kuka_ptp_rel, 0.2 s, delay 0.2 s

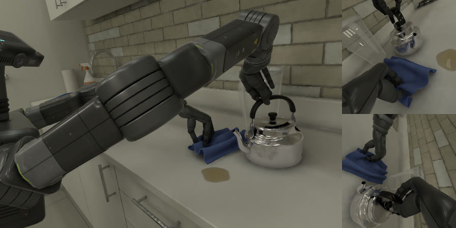R joints -33 130 51 61 134 -63 -67, 639 -415 175, 38 -22 -90, 51 86 0, 16, tips 16 30 124, 22 60 125, 5 62 125, -12 57 121, -27 57 109. L joints 111 -10 -92 57 -95 54 -143, 580 -231 18, -5 -15 -99, -79 61 -5, 8, tips 15 -31 125, 21 -52 126, 4 -55 126, -12 -56 122, -28 -55 109. Torso joints 165. Camera 65 -751 353, 58 76 -29, 77 -63 -12

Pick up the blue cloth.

R: GRIP(1.1)
L: GRIP(0.0)
L: SET_thumb({thumb_x 0.4, thumb_y -3.8, thumb_z -0.9})
L: SET_index({index_x -0.3, index_y 1.5, index_z -0.9})
L: SET_middle({middle_x 0.0, middle_y 1.4, middle_z -0.7})
L: SET_ring({ring_x 0.0, ring_y 3.1, ring_z 0.0})
L: SET_little({little_x 0.4, little_y 1.0, little_z 0.1})
